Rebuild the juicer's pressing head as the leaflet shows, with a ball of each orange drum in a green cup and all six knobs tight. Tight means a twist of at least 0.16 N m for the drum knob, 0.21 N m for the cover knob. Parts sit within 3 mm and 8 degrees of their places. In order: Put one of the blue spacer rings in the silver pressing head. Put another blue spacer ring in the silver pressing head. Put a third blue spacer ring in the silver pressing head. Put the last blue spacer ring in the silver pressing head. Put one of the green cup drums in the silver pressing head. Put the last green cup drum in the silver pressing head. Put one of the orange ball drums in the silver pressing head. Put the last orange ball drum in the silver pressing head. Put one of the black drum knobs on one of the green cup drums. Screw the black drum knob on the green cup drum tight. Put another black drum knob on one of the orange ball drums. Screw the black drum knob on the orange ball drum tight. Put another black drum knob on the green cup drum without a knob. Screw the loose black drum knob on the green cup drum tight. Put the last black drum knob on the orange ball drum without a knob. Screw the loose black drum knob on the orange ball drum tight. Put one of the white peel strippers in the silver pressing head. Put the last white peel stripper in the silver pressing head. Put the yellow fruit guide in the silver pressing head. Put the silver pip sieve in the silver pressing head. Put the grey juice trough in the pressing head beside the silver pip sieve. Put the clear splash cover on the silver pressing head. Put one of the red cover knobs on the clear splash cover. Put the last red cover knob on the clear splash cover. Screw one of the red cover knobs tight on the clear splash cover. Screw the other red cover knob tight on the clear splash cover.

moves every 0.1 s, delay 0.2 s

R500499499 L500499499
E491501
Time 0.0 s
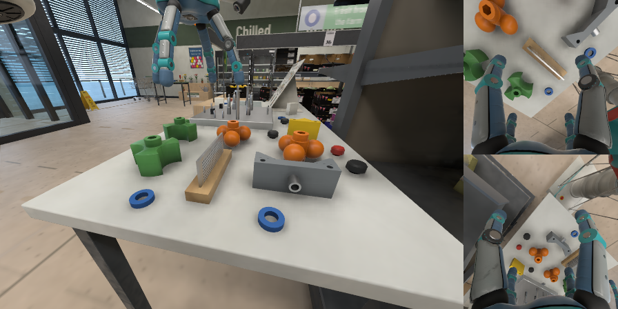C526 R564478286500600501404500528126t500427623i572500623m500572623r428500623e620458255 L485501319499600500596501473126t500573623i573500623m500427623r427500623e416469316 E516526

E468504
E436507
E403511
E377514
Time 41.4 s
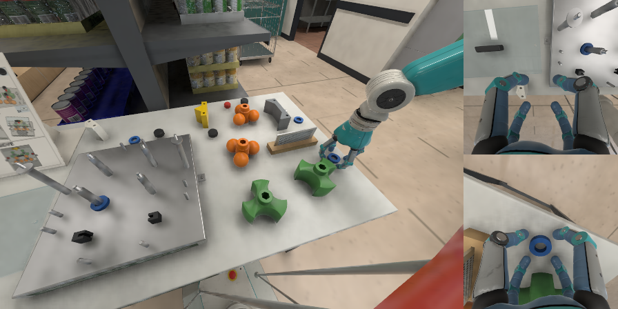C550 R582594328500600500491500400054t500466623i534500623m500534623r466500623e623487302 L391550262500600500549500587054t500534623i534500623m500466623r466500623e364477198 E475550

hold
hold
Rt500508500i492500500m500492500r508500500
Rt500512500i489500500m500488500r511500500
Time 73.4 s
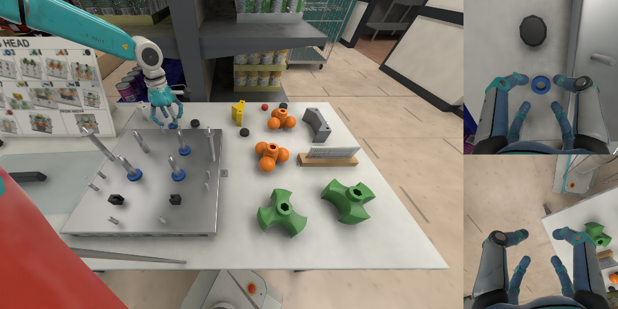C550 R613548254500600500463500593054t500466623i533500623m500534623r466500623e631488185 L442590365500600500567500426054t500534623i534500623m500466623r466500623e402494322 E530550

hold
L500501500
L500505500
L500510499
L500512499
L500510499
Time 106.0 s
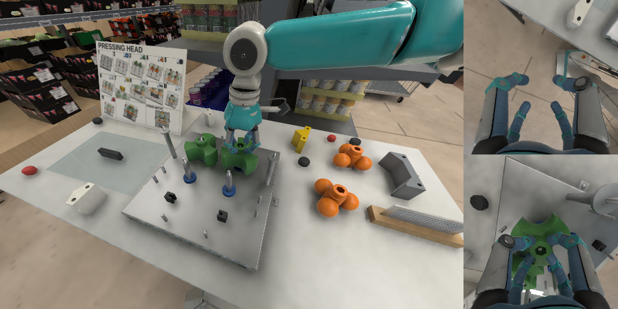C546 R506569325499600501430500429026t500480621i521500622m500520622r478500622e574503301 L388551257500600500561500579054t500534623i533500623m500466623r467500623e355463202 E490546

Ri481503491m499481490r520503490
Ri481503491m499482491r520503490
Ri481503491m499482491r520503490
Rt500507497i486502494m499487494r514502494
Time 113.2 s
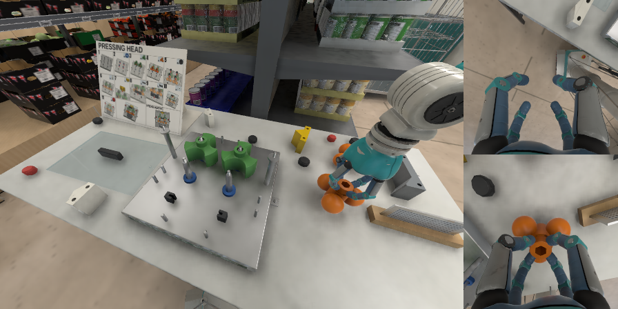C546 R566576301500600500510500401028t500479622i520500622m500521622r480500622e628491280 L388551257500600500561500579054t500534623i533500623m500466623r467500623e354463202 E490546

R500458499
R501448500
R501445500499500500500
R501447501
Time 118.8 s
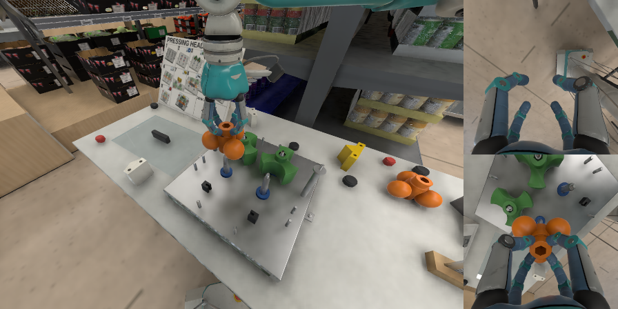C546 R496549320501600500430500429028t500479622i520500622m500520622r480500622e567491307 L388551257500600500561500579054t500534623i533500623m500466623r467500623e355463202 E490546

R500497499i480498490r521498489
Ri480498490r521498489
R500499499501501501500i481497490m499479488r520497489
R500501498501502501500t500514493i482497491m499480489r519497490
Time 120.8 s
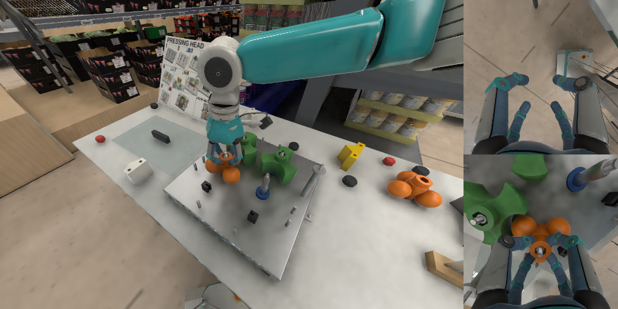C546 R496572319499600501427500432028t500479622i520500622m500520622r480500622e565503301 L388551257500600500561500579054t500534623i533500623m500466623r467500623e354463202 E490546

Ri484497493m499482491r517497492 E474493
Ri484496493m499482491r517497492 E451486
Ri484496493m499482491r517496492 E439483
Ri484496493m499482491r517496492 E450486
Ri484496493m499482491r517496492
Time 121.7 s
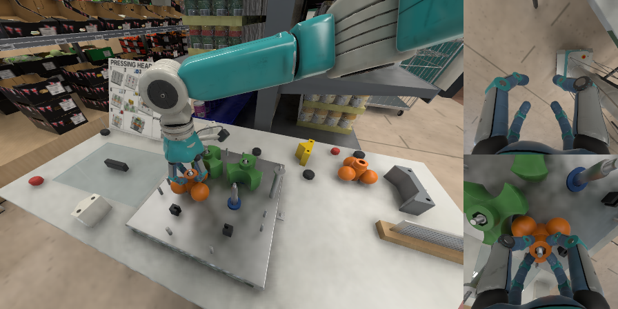C542 R473574315499600501447500415028t500479622i520500622m500520622r480500622e544504315 L384553227500600500539500592054t500534623i533500623m500466623r467500623e366465166 E475542

Ri485496493m499483492r517496492
Rt500512495i486497494m499484493r516498493
Rt500506498i493498498m500493497r507498497
Rt500499500i501500500m500501500r499500500
Rt500498500i502500500m500502500r498500500
Rt500497500i503500500m500503500r498500500
R500498499t500497500i503500500m500504500r497500500
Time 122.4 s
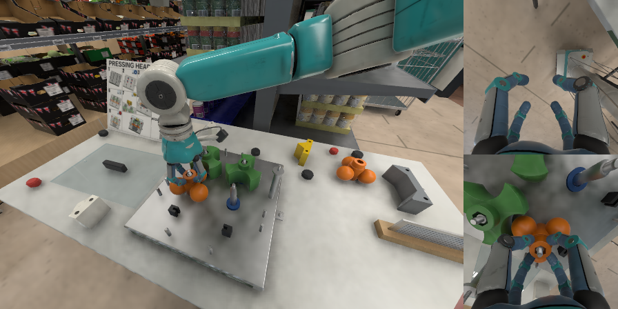C542 R473574314499600501447500415031t500477622i521500622m500522622r478500622e544504315 L384553227500600500538500592054t500534623i533500623m500466623r467500623e366465165 E475542

Rt500495500i505500500m500505500r494500500
Rt500495500i505500500m500505500
Rt500497501i505500501m500504501
Rr498500501
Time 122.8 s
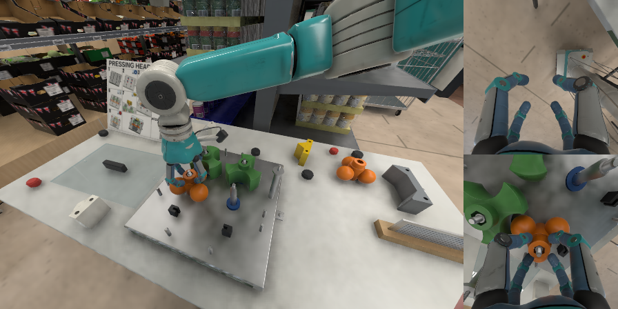C542 R473574314499600501447500415040t500473622i525500622m500526622r474500622e544504315 L384553227500600500538500592054t500534623i533500623m500466623r467500623e366465165 E475542

Rr498500501
hold
hold
R501493499
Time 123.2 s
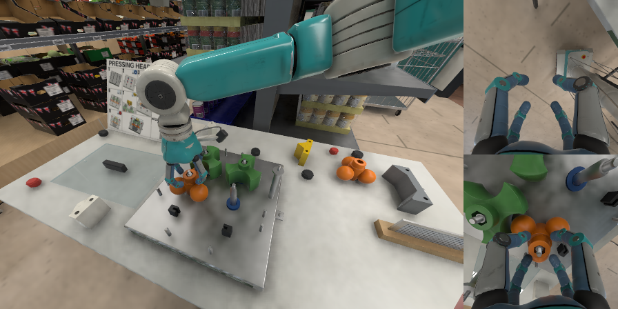C542 R473574314499600501447500415045t500470623i529500623m500529623r471500623e544504315 L384553227500600500538500592054t500534623i533500623m500466623r467500623e366465165 E475542

R501487499
R505481501e506489508
R512478504
R524481508
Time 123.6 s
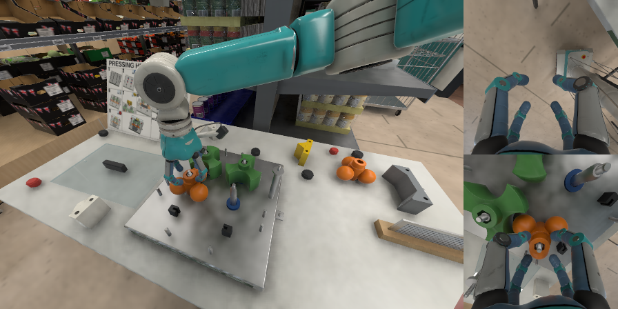C542 R473571314499600501447500415045t500471623i529500623m500529623r470500623e544503316 L384553227500600500538500592054t500534623i533500623m500466623r467500623e366465165 E475542

R536487512
R547492515499500500500
R554495516
R557498515
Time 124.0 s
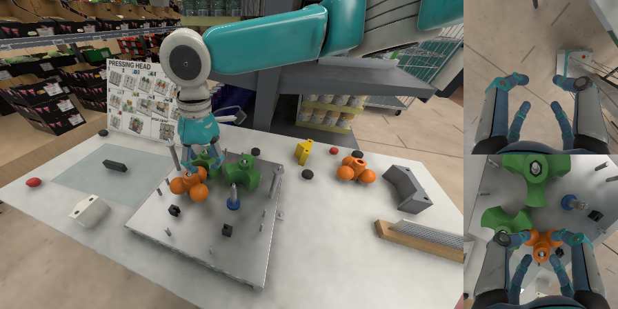C542 R485564319499600501447500415045t500471623i529500623m500529623r470500623e554499320 L384553227500600500538500592054t500534623i533500623m500466623r467500623e366465165 E475542

R558498514t500499500i501500500m500502500r499500500
R558498512t500498500i502500500r498500500
R559499510m500502500
R560501508
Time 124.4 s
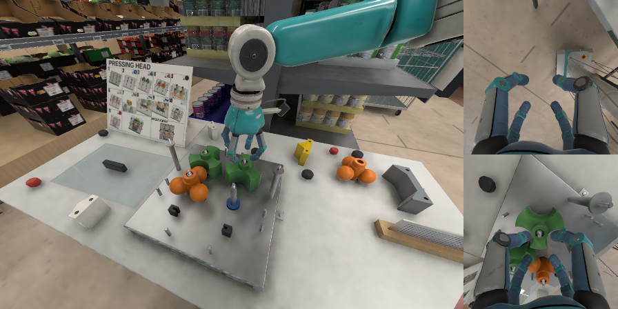C542 R509563325499600501447500415046t500470623i530500623m500530623r470500623e578495322 L384552227500600500538500592054t500534623i533500623m500466623r467500623e366465165 E475542

R559502507499500500500t500499500i501500500m500501500
R559504506t500498500i503500500m500503500r498500500
R559506506
R559507506
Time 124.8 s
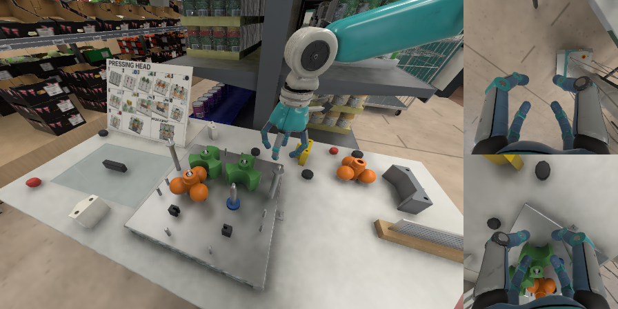C542 R535564329499600500447500415050t500468623i531500623m500531623r468500623e600489317 L384552227500600500538500592054t500534623i533500623m500466623r467500623e366465165 E475542

R558507506
R559507506500501499500
R559508506
R558509506
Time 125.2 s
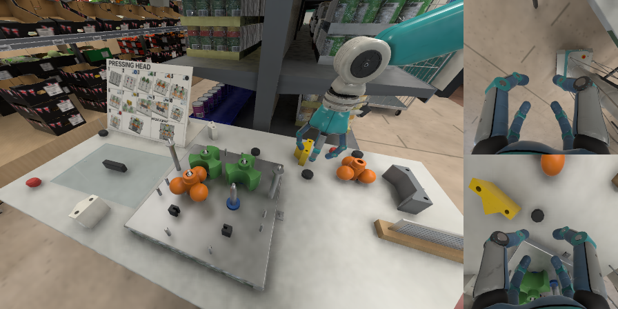C542 R560568332499600500447500415054t500467623i534500623m500534623r467500624e618482308 L384552227500600500538500592054t500534623i533500623m500466623r467500623e366465165 E475542

R558509506e517482483
R555509506e513485486
R549509505e509490490
R536508503e505496494
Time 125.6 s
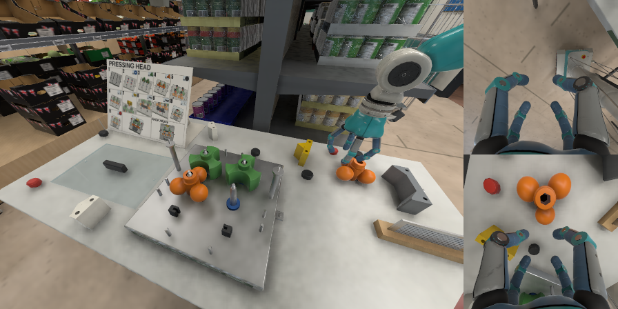C542 R585573335500600500447500415054t500467623i534500623m500534623r467500624e627475300 L384553227500600500538500592054t500534623i533500623m500466623r467500623e366465165 E475542

R522505502e503501496
R511503501
R504501500
hold
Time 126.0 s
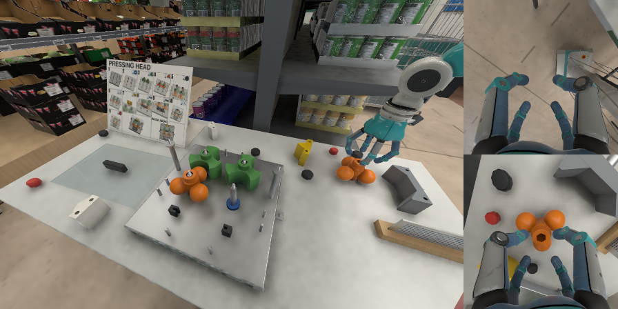C542 R599576336500600500447500415054t500467623i534500623m500534623r467500624e630471296 L384553227500600500538500592054t500534623i533500623m500466623r467500623e366465165 E475542

hold
R500502499
R501506499
R501510499
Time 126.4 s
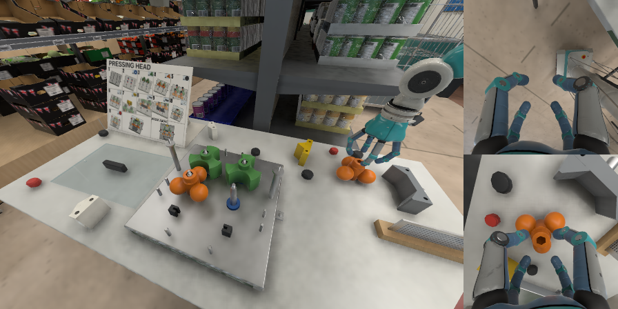C542 R599577336500600500447500415054t500467623i534500623m500534623r467500624e630472296 L384553227500600500538500592054t500534623i533500623m500466623r467500623e366465165 E475542

R501512500
R501510500
R500507499
R500502499500500500500
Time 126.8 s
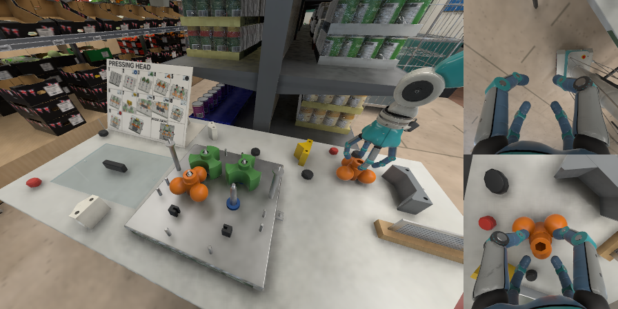C542 R599582336500600500447500415054t500467623i534500623m500534623r467500624e630475297 L384553227500600500538500592054t500534623i533500623m500466623r467500623e366465165 E475542

hold
hold
Rt500505500i495500500m500496500r505500500
Rt500513500i488500500m500488500r513500500
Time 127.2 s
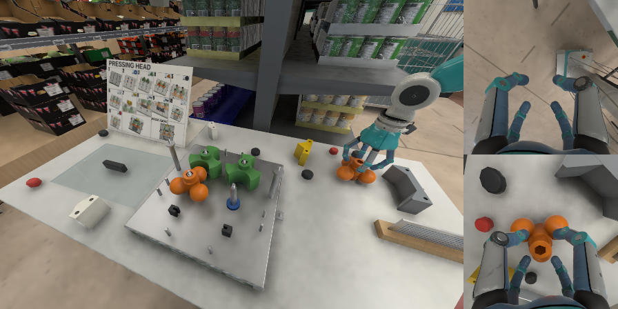C542 R599583336500600500447500415054t500467623i534500623m500534623r467500624e629477297 L384553227500600500538500592054t500534623i533500623m500466623r467500623e366465165 E475542

Rt500513500i488500500m500488500r513500500
Rt500506500i488500500m500488500r509500500
Rt500503500i494500500m500494500r506500500
Rt500502499i498500499m500499499r503500499
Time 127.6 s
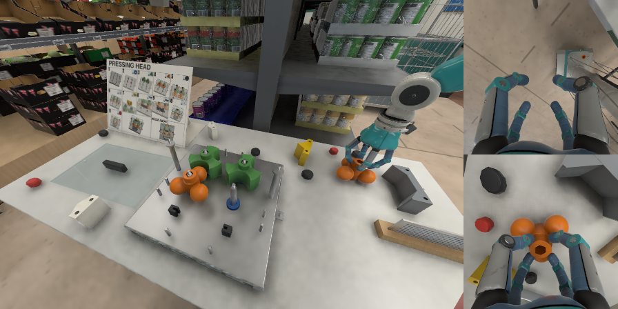C542 R599583336500600500447500415033t500478624i524500624m500524623r477500624e629477297 L384553227500600500538500592054t500534623i533500623m500466623r467500623e366465165 E475542

Rt500510496i489500495m500490495r513500494
Rt500516492i479500489m500481490r522500488
Rt500520490i474500485m500475486r528500484
R500493500r527500485
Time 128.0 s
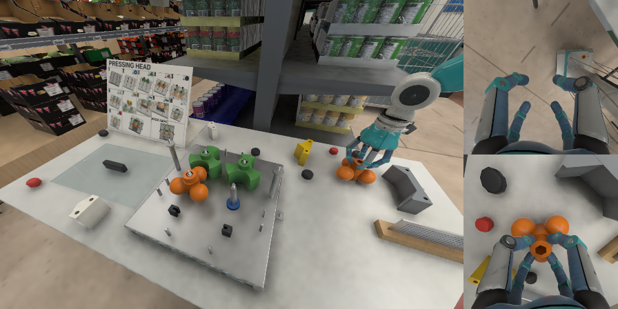C542 R599583336500600500447500415028t500480623i522500623m500521623r479500624e629477297 L384553227500600500538500592054t500534623i533500623m500466623r467500623e366465165 E475542

R500487500
R500484500
R501485500
R500490500
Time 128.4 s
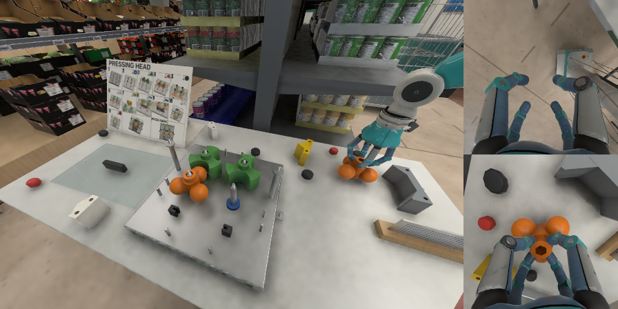C542 R599580336500600500447500415026t500480623i521500623m500520622r480500623e630475297 L384553227500600500538500592054t500534623i533500623m500466623r467500623e366465165 E475542

hold
hold
hold
R496492499
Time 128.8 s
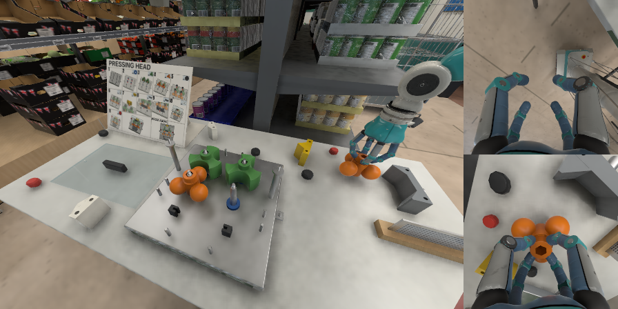C542 R599578336500600500447500415026t500480623i521500623m500520622r480500623e630473296 L384553227500600500538500592054t500534623i533500623m500466623r467500623e366465165 E475542

R489487498
R476484497500501500500
R462483495
R450483494500502500500
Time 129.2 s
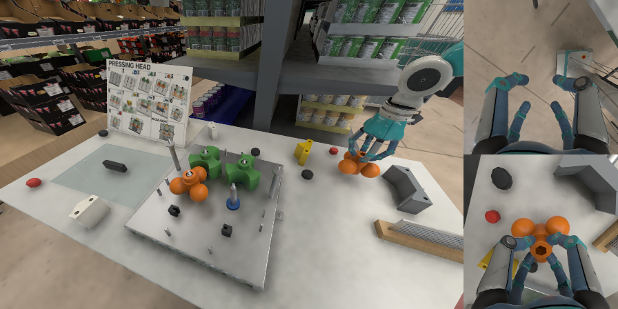C542 R596575336500600500447500415026t500480623i521500623m500520622r480500623e630471296 L384553227500600500538500592054t500534623i533500623m500466623r467500623e366465165 E475542

R444483493
R441484493499502500500
R441484493e476514523
R441482494500502500500
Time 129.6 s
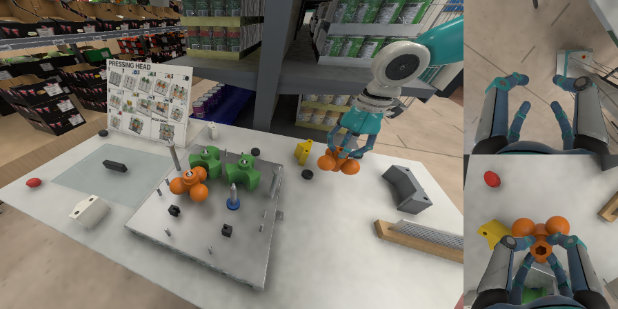C542 R575569333500600500445500417026t500480623i521500623m500520622r480500623e627474300 L384553227500600500538500592054t500534623i533500623m500466623r467500623e366465165 E475542

R442479496
R444476497500501500500
R446473498500502500500
R450471500
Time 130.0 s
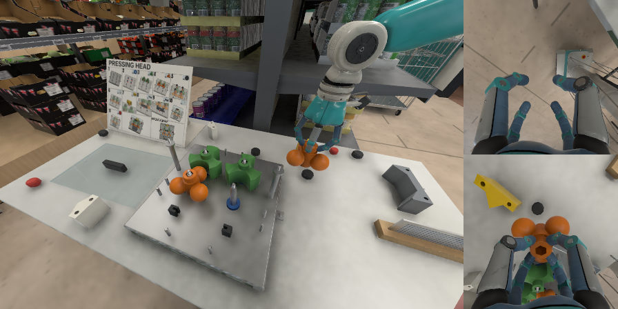C542 R549561331500600500443500418026t500480623i521500623m500520622r480500623e615480310 L384552227500600500538500592054t500534623i533500623m500466623r467500623e366465165 E475542

R453470502500501500500
R459472501500501500500
R464475497500502500500
R468480492
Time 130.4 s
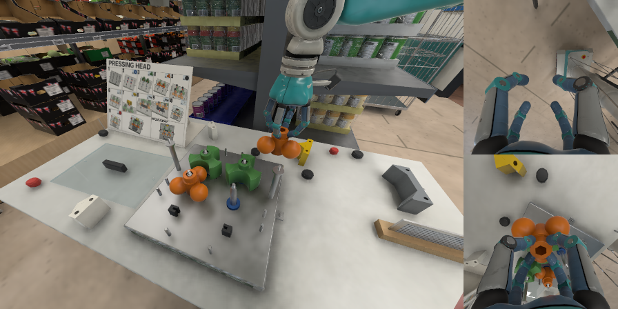C542 R528550331500600500441500420026t500480623i521500623m500520622r480500623e600482319 L384552227500600500538500592054t500534623i533500623m500466623r467500623e366465165 E475542

R470485488
R472491482500501500500
R475496476
R477502467501501500500
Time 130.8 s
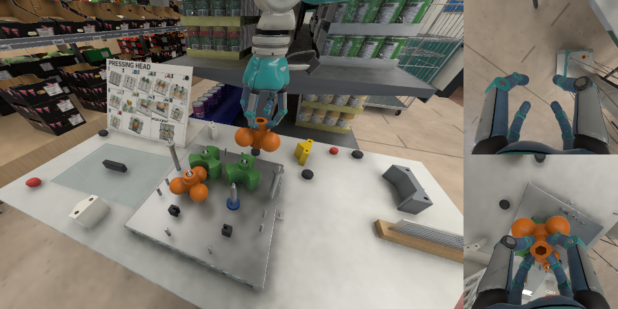C542 R514543328500600499439500421026t500480623i521500623m500520622r480500623e587482324 L384552227500600500538500592054t500534623i533500623m500466623r467500623e366465165 E475542

R479508461500501501500
R482512460500501501500
R485513465500502500500e478514498
R490512476e483510498
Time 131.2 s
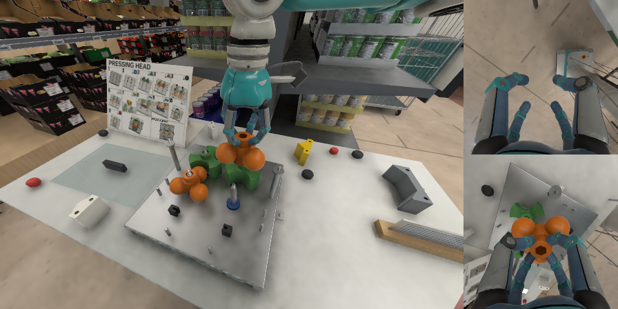C542 R504546314500600500438499422026t500480623i521500622m500520622r480500623e577487325 L384553227500600500538500592054t500534623i533500623m500466623r467500623e366465165 E475542

R495509488
R499504496
R501500499i476500487m499477488r527500485
hold
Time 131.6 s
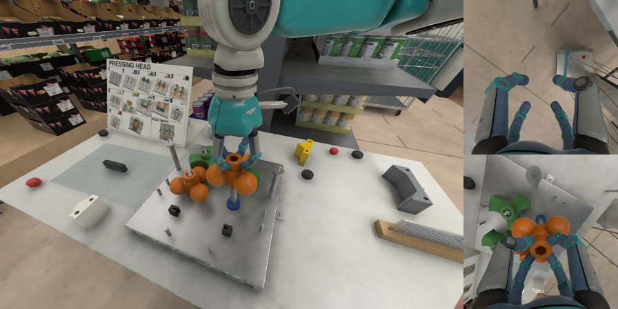C542 R501551305500600500437500423026t500480623i521500622m500520622r480500623e570492324 L384553227500600500538500592054t500534623i533500623m500466623r467500623e366465165 E475542

hold
R500501499501498501500
R500505498501497501500t500517491i477500488m499478489r525500486
R501507498i478500489m499479490r524500487
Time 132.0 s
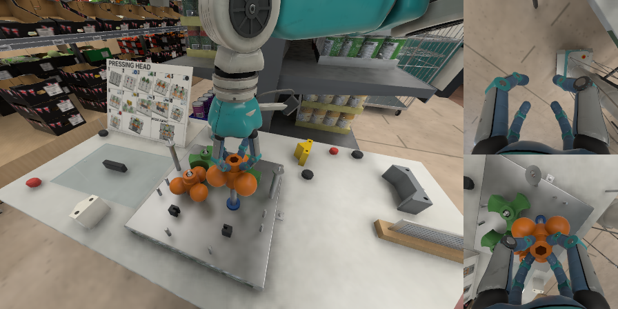C542 R501552305500600500437500422026t500480623i521500623m500520622r480500623e570492324 L384553227500600500538500592054t500534623i533500623m500466623r467500623e366465165 E475542

R500508499t500516492i479500489m499480490
R500513500m499480490r523500487
R500519500m499480490
R501524499i479500490m499480490r523500488
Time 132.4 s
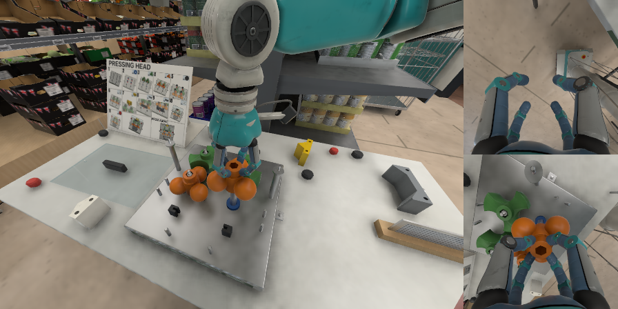C542 R500556305499600501439500421027t500480623i521500623m500520622r479500623e570494323 L384553227500600500538500592054t500534623i533500623m500466623r467500623e366465165 E475542

R500526499
R500523499i480500490m499481491
R500518499
R500513499
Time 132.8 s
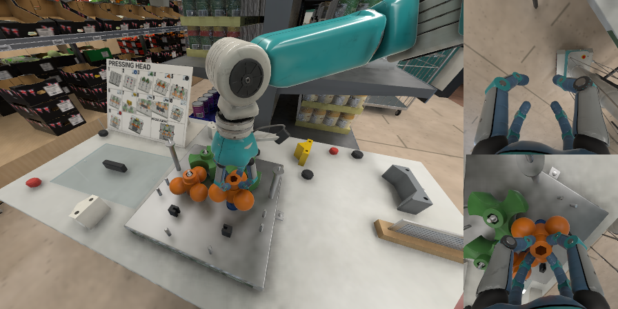C542 R501568305499600500439500421027t500480623i521500623m500520622r479500623e570500321 L384553227500600500538500592054t500534623i533500623m500466623r467500623e366465165 E475542

R501510499
R500505499
R500500499500500501500
hold
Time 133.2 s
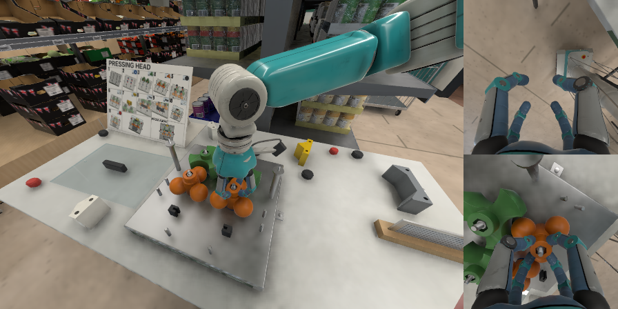C542 R501574305499600501439500421027t500480623i521500623m500520622r479500623e570503319 L384553227500600500538500592054t500534623i533500623m500466623r467500623e366465165 E475542

hold
Rt500508497i489500496m499490496r512500495
R500498499t500500501i499500500m500499500r501500500
R500497499t500499500i501500500m500501500r499500500
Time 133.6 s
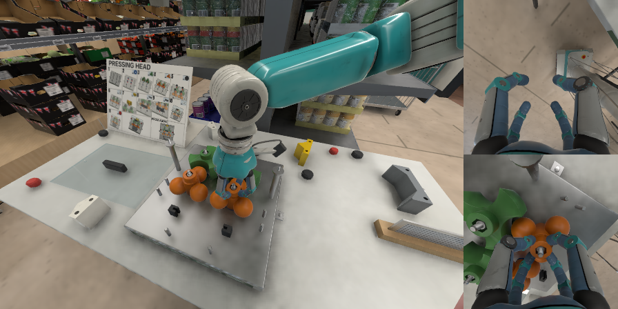C542 R501574305499600501439500421027t500480623i521500623m500520623r479500623e570503319 L384553227500600500538500592054t500534623i533500623m500466623r467500623e366465165 E475542

R500496499t500498500i503500500m500503500r498500500
R500491499t500497499i503500500m500504500r497500500
R501484500t500492499i507500500m500507500r493500499
R503475502500502500500
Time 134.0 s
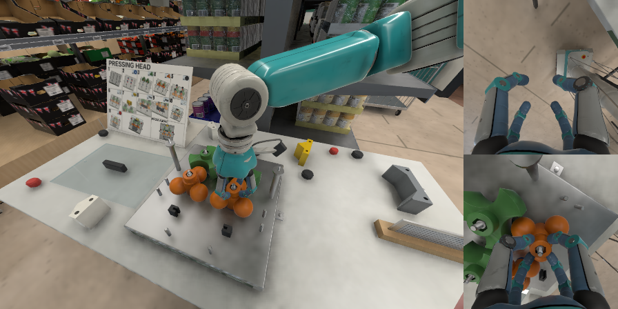C542 R501573305499600501439500421032t500477624i523500623m500523623r477500624e570503319 L384553227500600500538500592054t500534623i533500623m500466623r467500623e366465165 E475542

R507467504500505500500
R515467509500507499500t500499500r498500500
R523471514500507499500
R530478518500507500500
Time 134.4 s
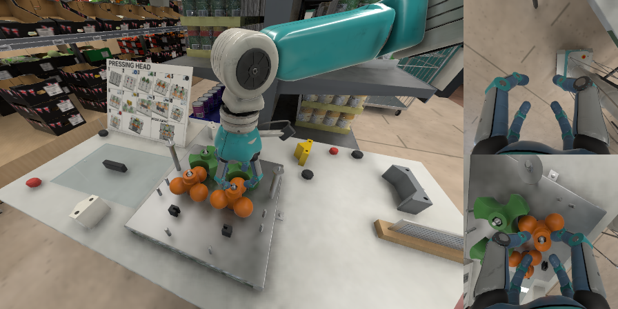C542 R503562306498600501435499424045t500470623i529500623m500529623r471500623e572499321 L384553227500600500538500592054t500534623i533500623m500466623r467500623e366465165 E475542

R536485521500508500500
R542492523499509500500
R545496525499509500500
R549502525500510500500
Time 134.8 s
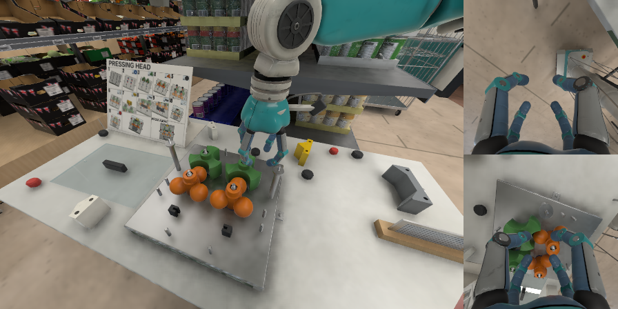C542 R516554314499600501427500432045t500471623i530500623m500529623r470500623e585491322 L384553227500600500538500592054t500534623i533500623m500466623r467500623e366465165 E475542

R552507526500511500500t500498500i502500500m500502500r498500500
R554512525500511500500
R553515525500510499500
R553518524500510499500
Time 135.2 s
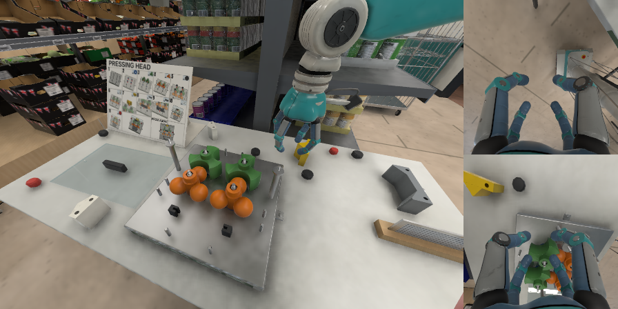C542 R538556326499600500417499444047t500470623i531500623m500530623r470500623e605484316 L384553227500600500538500592054t500534623i533500623m500466623r467500623e366465165 E475542

R553519523500511500500t500497500i502500500m500503500r498500500
R553520522500511500500r498500500
R553520522500511500500t500498500r498500500
R553520522500511500500e511496490
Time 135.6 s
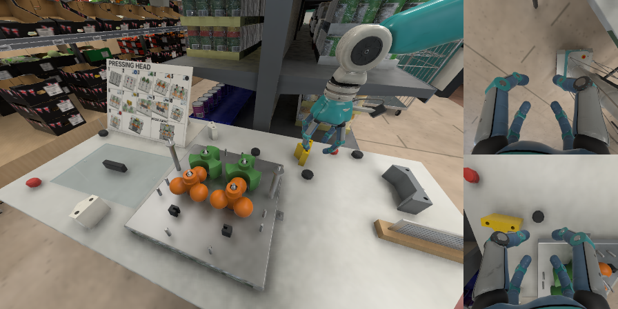C542 R561565336499600500410499457052t500467623i532500623m500532623r468500623e618480308 L384553227500600500538500592054t500534623i533500623m500466623r467500623e366465165 E475542

R553519522500511500500e509498491
R554518522500511499500e507502492
R554518522500511499500e503505496
R554518522500510500500e501509497
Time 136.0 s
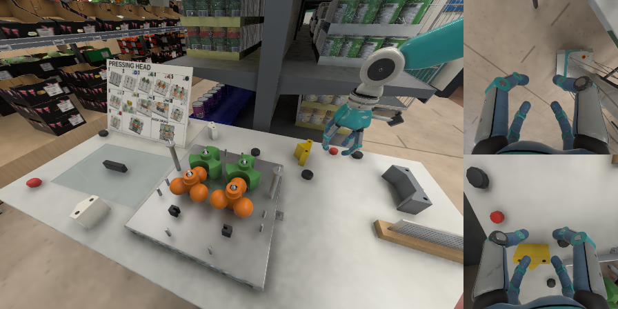C542 R583574346499600500404499473054t500466623i533500623m500534623r466500623e624479303 L384553227500600500538500592054t500534623i533500623m500466623r467500623e366465165 E475542

R553517521501510500500
R549516519501510499500
R542515517500509499500
R529512511500506499500
